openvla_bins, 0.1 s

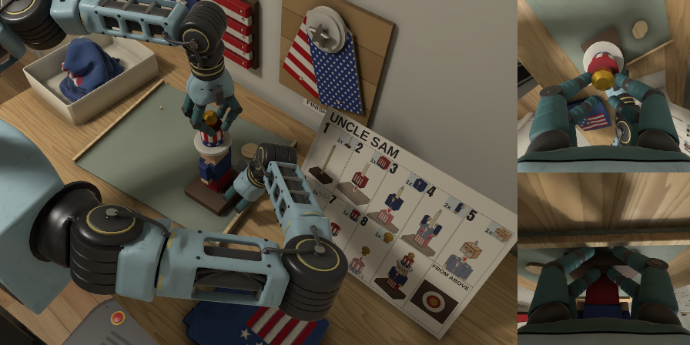R -47 52 1090, -36 34 87, -56 66 -49, 23, tips 18 -20 130, 19 20 130, -19 13 128, -19 -13 128. L -90 -101 926, 0 60 80, 89 -36 27, 25, tips 18 20 131, 19 -22 131, -19 -14 129, -19 15 129. Base. Camera 935, -1 -61 -80

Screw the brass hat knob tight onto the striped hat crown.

128 128 128 128 128 128 63 128 128 128 128 128 128 128 128 128 128 128 128 128 128 128 128 128 128 18 128 123 125 128 135 122 128 134 125 128 123 125 128 128 128
